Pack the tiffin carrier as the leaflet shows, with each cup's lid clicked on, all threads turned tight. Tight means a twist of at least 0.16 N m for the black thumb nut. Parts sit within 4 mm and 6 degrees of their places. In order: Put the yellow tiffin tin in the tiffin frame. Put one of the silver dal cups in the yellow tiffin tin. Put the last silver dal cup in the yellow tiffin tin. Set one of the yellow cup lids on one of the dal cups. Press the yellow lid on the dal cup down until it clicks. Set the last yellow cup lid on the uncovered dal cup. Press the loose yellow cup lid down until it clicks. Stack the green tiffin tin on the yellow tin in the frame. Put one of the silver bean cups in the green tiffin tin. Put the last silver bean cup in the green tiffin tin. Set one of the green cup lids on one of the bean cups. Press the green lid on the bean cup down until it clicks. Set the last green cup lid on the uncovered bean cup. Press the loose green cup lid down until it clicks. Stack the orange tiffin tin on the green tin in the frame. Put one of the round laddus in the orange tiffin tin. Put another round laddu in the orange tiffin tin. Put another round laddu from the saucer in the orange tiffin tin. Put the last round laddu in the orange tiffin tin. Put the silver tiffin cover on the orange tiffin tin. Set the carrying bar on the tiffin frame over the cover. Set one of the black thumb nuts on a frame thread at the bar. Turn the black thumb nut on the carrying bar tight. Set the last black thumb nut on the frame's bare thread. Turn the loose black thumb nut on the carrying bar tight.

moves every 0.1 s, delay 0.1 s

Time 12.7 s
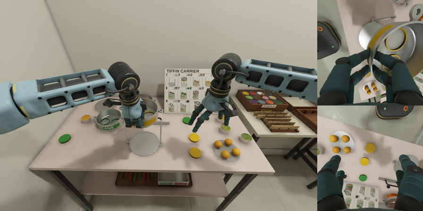C538 R545589337500600500403500475112t519434631i519566631m481566631r481434631e602535286 L475591340503597524509476597000t519507630i519495630m481495630r481506631e416536276 E486538

L500505498e501499500
L500513498
L499522497500501500500
L499528498
L499528498
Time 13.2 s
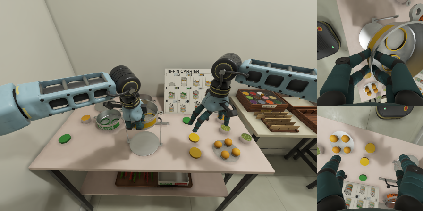C538 R545589337500600500403500475112t519434631i519566631m481566631r481434631e602535286 L476596340504597523509476597000t519507630i519495630m481495630r481506631e416537277 E486538

L499526498
L499521498
L499516498
L499510498
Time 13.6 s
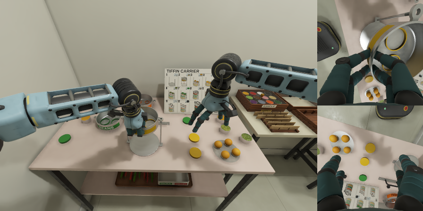C538 R545589337500600500403500475112t519434631i519566631m481566631r481434631e602535286 L475604340504597523510477597000t519507630i519495630m481495630r481506631e416541277 E486538

Li500543458r500454450
hold
hold
hold
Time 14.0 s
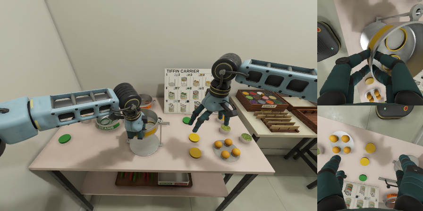C538 R545589337500600500403500475112t519434631i519566631m481566631r481434631e602535286 L475607340504597523510477597000t519507630i519495630m481495630r481506631e415541277 E486538

L500506499
L500514499
L500526499
L499535499
L499541498
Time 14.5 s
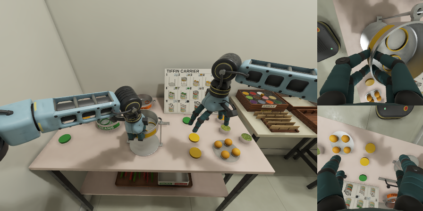C538 R545589337500600500403500475112t519434631i519566631m481566631r481434631e602535286 L476612340503597523510477597000t519507630i519495630m481495630r481506631e416545278 E486538

L499543498
L499543498
L500541498
L499536498
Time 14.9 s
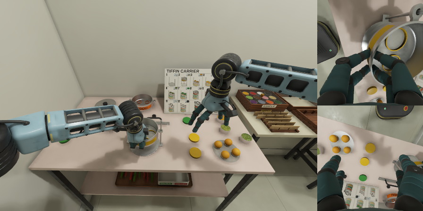C538 R545589337500600500403500475112t519434631i519566631m481566631r481434631e602535286 L476626340504597523510477597000t519506629i519495630m481495630r481506631e418552279 E486538

L499529499
L499523499
L499517499
L500510498
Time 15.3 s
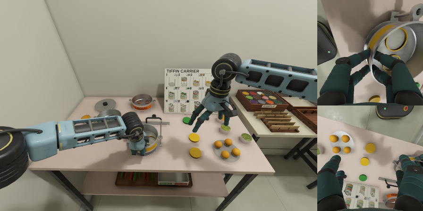C538 R545589337500600500403500475112t519434631i519566631m481566631r481434631e602535286 L475636340504597523510477597000t519506629i519495630m481495630r481506631e419557280 E486538

L500505498t500475484i500536471m500537470r500460465
Lt500491495i500514492m500515492r500484491
Lt500501500i500499500m500499500r500501500
Lt500503500i500497500m500497500r500503500
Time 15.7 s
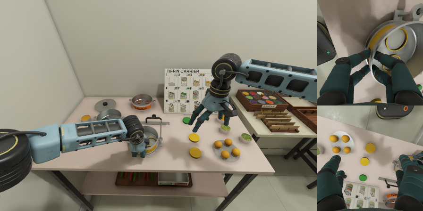C538 R545589337500600500403500475112t519434631i519566631m481566631r481434631e602535286 L476638340504597523510476597000t518507630i519495630m481495630r481507631e419557280 E486538

Lt500504500i500495500m500495500r500504500
Lt500509500i500489500m500489500r500509499
Lt500509500r500509499
Lt500504501i500493501m500493501r500506500
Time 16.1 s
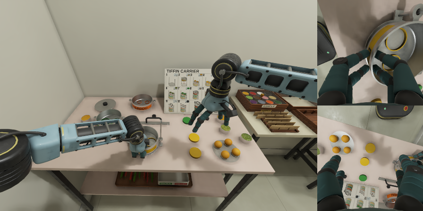C538 R545589337500600500403500475112t519434631i519566631m481566631r481434631e602535286 L476639340504597524510476597011t518515630i519487630m481487631r481514631e419557280 E486538

Lr500502500
hold
L499499499
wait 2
L499491499499498499500
L499482499499496499500t500506500i500494500m500494500r500505500
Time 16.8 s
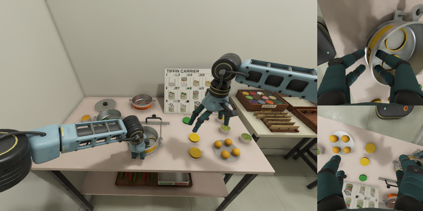C538 R545589337500600500403500475112t519434631i519566631m481566631r481434631e602535286 L475638340504597524510476597018t518517631i519482631m481482631r481518631e419557280 E486538

L498474497498493498500t500518500i500483500m500483500r500517500
L495471494498491498500t500523500i500477500m500477500r500523500
L488468486497487498500
L480465478496483497500e475478490
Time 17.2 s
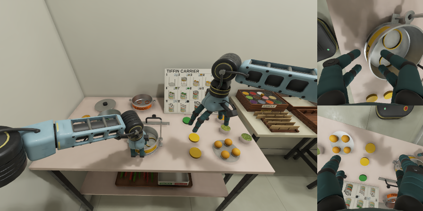C538 R545589337500600500403500475112t519434631i519566631m481566631r481434631e602535286 L475631339504597522502478598053t518536631i519466632m481466632r481534632e416553279 E486538

L473461470494477496500e468474485
L467458464492471496500e465473481
L463457461491467496500e462474476
L462457459491465496500
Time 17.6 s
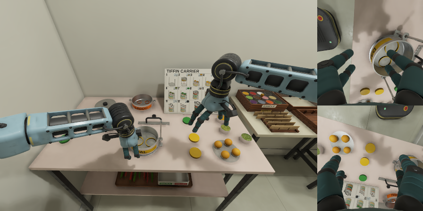C538 R545590337500600500403500475112t519434631i519566631m481566631r481434631e602535286 L466618330503598517475484596065t518541631i519459631m481459631r481541631e405544273 E486538

L462457459491464497500
L461457458491464497500
L461457458491465498500
L461457458492467499500
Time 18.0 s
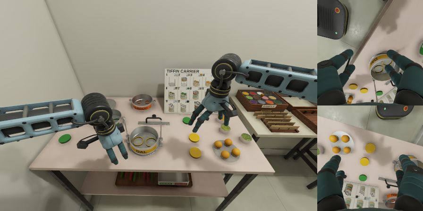C538 R545590337500600500403500475112t519434631i519566631m481566631r481434631e602535287 L456606318502599510443493582066t518541631i519459631m481459631r481541631e395539265 E486538

L464460460493471500500
L467464464494476501500
L473471470495482501500
L480478477496488501500
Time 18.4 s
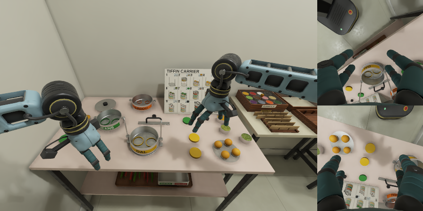C538 R545590337500600500403500475112t519434631i519566631m481566631r481434631e602535287 L443592304501600503418499557066t518541631i519459631m481459631r481541631e384533251 E486538

L487486486
hold
L498497497499499500500
hold
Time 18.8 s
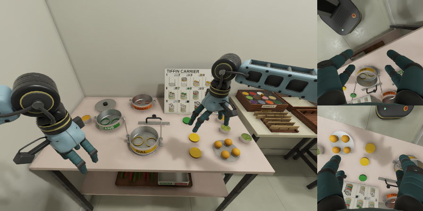C538 R545590338500600500403500475112t519434631i519566631m481566631r481434631e602535287 L438587300500600500413500550066t518541631i519459631m481459631r481541631e382533248 E486538

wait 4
L500500499
hold
hold
B502500499
B508499495
B518497490
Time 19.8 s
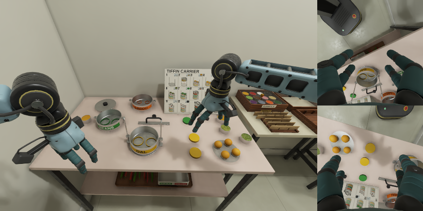C538 R545589338500600500403500475112t519434631i519566631m481566631r481434631e602535288 L438587300500600500413500550066t518541631i519459631m481459631r481541631e382533249 E486538

B528496484
B536495479
B543493475
B548492473
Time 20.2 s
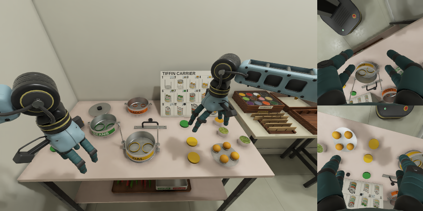C538 R545590338500600500403500475112t519434631i519566631m481566631r481434631e602535289 L438587300500600500413500550066t518541631i519459631m481459631r481541631e382533252 E486538

B552491470
B554491468
B555491468
B554491469
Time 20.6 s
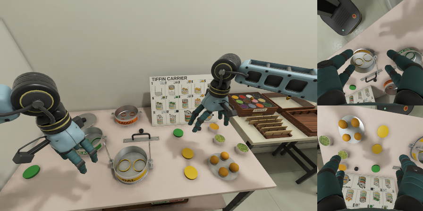C538 R545590338500600500403500475112t519434631i519566631m481566631r481434631e603535289 L438587300500600500413500550066t518541631i519459631m481459631r481541631e382533252 E486538

B552491470
B547492473
B541494477
B533495481
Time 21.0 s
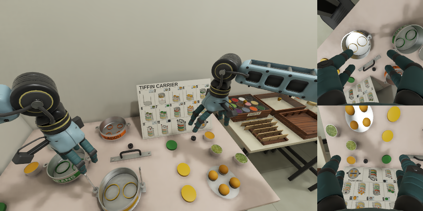C538 R545590337500600500403500475112t519434631i519566631m481566631r481434631e603535287 L439587300500600500413500550066t518541631i519459631m481459631r481541631e382533250 E486538

B525496485
B516498491
B507499496
hold
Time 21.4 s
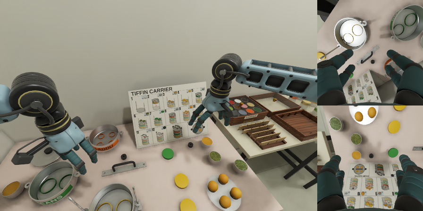C538 R545590337500600500403500475112t519434631i519566631m481566631r481434631e602535285 L439587299500600500413500550066t518541631i519459631m481459631r481541631e382532247 E486538

hold
hold
hold
hold
